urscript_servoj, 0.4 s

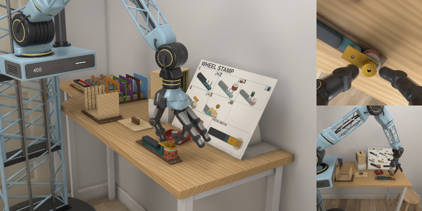R joints -4 47 6 96 -7 38 -5, 762 99 82, 0 0 -100, 95 32 0, 33, tips 0 -30 176, 30 118 162, 0 27 178, -30 121 161. Torso joints 610. Base. Camera 1678 -856 609, -68 67 -30, 70 71 0
servoj([-0.0702, 0.8223, 0.0995, 1.6693, -0.1257, 0.6550, -0.0856])
rq_move(199)
set_thumb([0.000, -0.030, 0.176])
set_index([0.030, 0.118, 0.162])
set_middle([0.000, 0.027, 0.178])
set_ring([-0.030, 0.121, 0.161])
set_torso([0.610])
set_base([0.000, 0.000, 0.0000])

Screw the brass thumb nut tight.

servoj([0.0723, 0.8515, 0.3006, 1.6648, -0.3659, 0.6846, -0.7441])
rq_move(198)
set_index([0.030, 0.125, 0.156])
set_middle([0.000, 0.028, 0.178])
set_ring([-0.030, 0.124, 0.158])
set_base([0.000, 0.000, 0.0001])
